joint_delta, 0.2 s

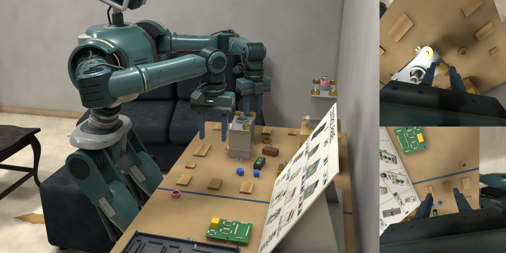R joints 102 64 -93 107 -83 96 -46, 433 -311 190, 0 0 -100, -100 2 0, 51. L joints 88 17 -84 84 -93 96 13, 490 40 140, -1 1 -100, 80 60 0, 34. Torso joints 380. Base. Camera 686 -1379 649, -27 89 -37, 96 28 -3

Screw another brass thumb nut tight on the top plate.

R504499502498504505500500 L505503501505502499808500 T496
